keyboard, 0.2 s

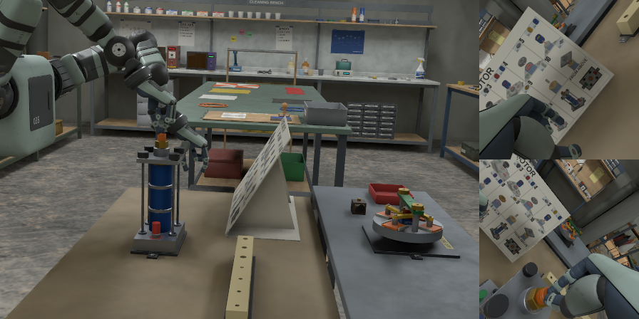R -172 219 1320, 1 100 1, 100 0 -6, 0, tips 12 31 104, 15 40 104, 6 37 59, -8 34 52. L -109 359 1535, 0 100 0, -100 0 7, 21, tips 13 -16 104, 13 -63 106, 5 -36 62, -9 -34 55. Base. Camera 502, 1 21 98, 100 -4 0

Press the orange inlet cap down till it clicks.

R> d1 r9 z17 thumb -1 -8 0 index -1 12 0 middle 0 0 2
